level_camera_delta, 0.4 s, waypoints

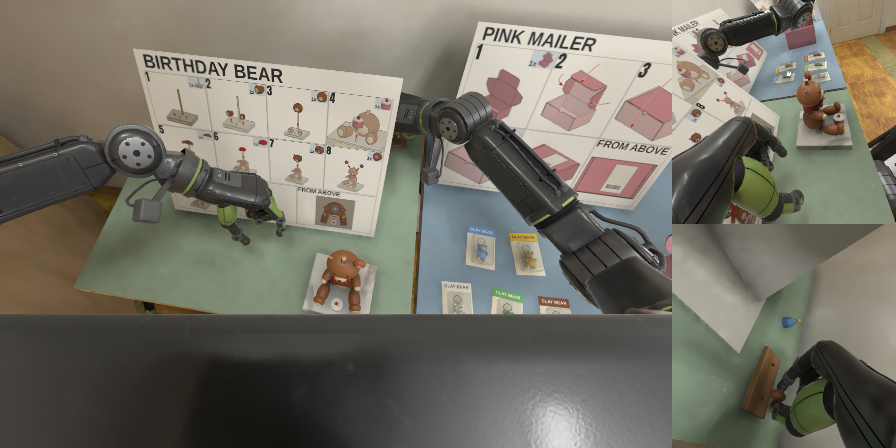R 138 574 490, 18 83 52, -95 0 33, 3, tips 16 33 123, 16 59 124, 6 43 66, -10 40 59, -21 40 54. L -127 514 209, 15 94 -32, -97 7 -24, 28, tips 15 -17 124, 15 -77 125, 6 -44 75, -10 -40 66, -21 -39 60. Base. Head 0 66. Camera 613, 0 91 41, 100 0 0

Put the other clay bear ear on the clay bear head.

R501487488500496500497t500505500i501495500m500501499r499502498l500501499 L500500500500500500499t500500500i500500500m500499500r500500500l500500501 B500500500
